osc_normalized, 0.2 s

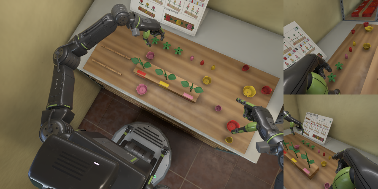R 420 -318 277, -9 53 -85, 95 30 8, 72, tips 15 -12 123, 16 105 124, 6 44 74, -10 40 66, -22 39 60. L 592 120 175, -20 -26 -94, -82 57 2, 31, tips 15 -15 124, 15 -78 126, 6 -44 74, -10 -40 66, -22 -39 60. Base. Camera 231 -142 1017, 12 22 -97, 49 -86 -14

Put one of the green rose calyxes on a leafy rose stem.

[0.000, 0.000, 0.000, 0.000, 0.000, 0.000, -0.49, 0.000, 0.000, 0.000, 0.000, 0.000, 0.000, 0.000, 0.000, 0.000, 0.000, 0.000, 0.000, 0.000, 0.000, 0.000, 0.158, -0.037, -0.231, -0.015, 0.010, -0.029, 0.36, 0.000, 0.000, 0.000, 0.000, 0.000, 0.000, 0.000, 0.000, 0.000, 0.000, 0.000, 0.000, 0.000, 0.000, 0.000, 0.000, 0.000, 0.000]
